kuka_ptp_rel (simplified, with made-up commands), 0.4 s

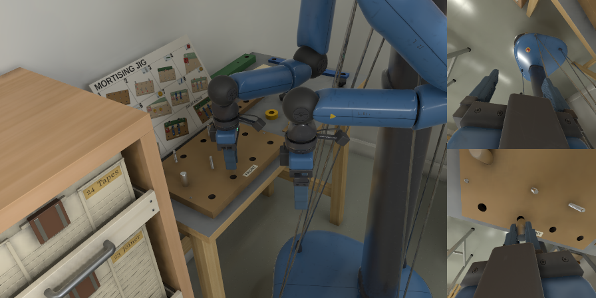R joints -48 2 102 0 -104 47, 328 57 877, 0 0 -100, 1 -100 0, 19. L joints 0 -51 145 0 -94 0, 139 217 924, 0 0 -100, 0 -100 0, 94. Torso joints 756. Base. Camera 137 976 1596, 18 -79 -58, -98 -15 -11

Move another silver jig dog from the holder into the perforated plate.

R: PTP_REL {A1 -0.35, A2 0.43, A3 -0.85, A4 -0.13, A5 0.33, A6 0.67}
R: GRIP(9.7)
L: PTP_REL {A1 0.99, A2 0.09, A3 -0.06, A4 0.05, A5 -0.05, A6 -0.99}
